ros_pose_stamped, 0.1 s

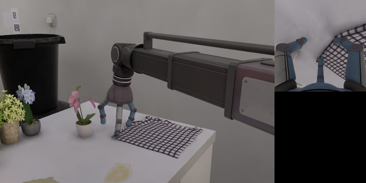R 776 276 1000, 9 13 -99, -56 -81 -16, 82, tips 0 -49 147, 42 25 146, -42 26 147. Camera -77 369 1367, 94 -18 -28, -19 -98 0
pose: {position: {x: 0.7762, y: 0.2762, z: 1.0002}, orientation: {x: -0.952, y: 0.297, z: -0.025, w: 0.075}}
gripper: {position: 0.0818}
thumb: {thumb_x: 0.0000, thumb_y: -0.0489, thumb_z: 0.1467}
index: {index_x: 0.0419, index_y: 0.0252, index_z: 0.1464}
middle: {middle_x: -0.0416, middle_y: 0.0257, middle_z: 0.1465}

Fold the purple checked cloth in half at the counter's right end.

pose: {position: {x: 0.7774, y: 0.2781, z: 1.0001}, orientation: {x: -0.951, y: 0.297, z: -0.026, w: 0.076}}
gripper: {position: 0.0814}
thumb: {thumb_x: 0.0000, thumb_y: -0.0492, thumb_z: 0.1467}
index: {index_x: 0.0419, index_y: 0.0248, index_z: 0.1466}
middle: {middle_x: -0.0421, middle_y: 0.0239, middle_z: 0.1466}
